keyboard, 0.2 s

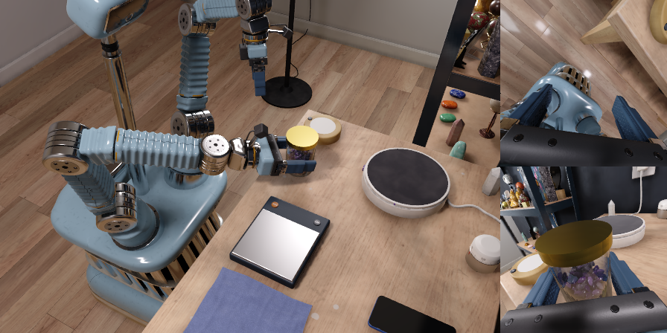R 136 801 851, 96 17 20, 21 0 -98, 70. L 29 799 1140, 7 98 -16, 7 -17 -98, 94. Camera 1743, 0 70 71, 100 -1 0

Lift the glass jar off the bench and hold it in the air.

R> r9 s1 x10
